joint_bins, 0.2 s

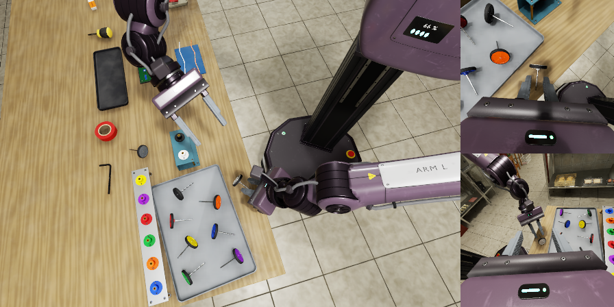R joints 96 109 -103 108 -50 47 50, 400 -376 226, 38 76 -52, 84 -52 -15, 61. L joints 84 -14 -121 60 -27 21 74, 435 -259 34, -14 -56 -82, -97 23 1, 24. Torso joints 744. Camera 618 -242 703, -36 -14 -92, -34 94 -1

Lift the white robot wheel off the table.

128 128 128 128 128 128 128 141 118 122 131 115 123 127 120 56 128
